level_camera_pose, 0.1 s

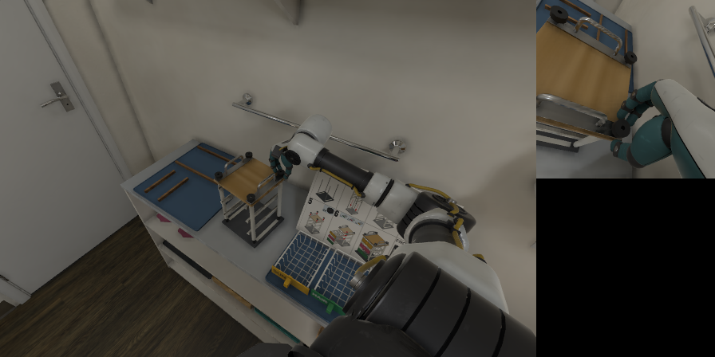R 41 532 599, 1 100 0, -58 1 81, 27, tips 15 25 124, 24 68 125, 6 66 125, -10 42 57, -22 41 51. Base. Head -43 43. Camera 786, 0 68 73, 100 0 0
R510633400501600500442501581027t500500500i500500500m500500500r500500500l500500500 B500500500 E500500

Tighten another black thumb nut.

R510633400500600500418500557028m501502501r500498507l500498505 E501499
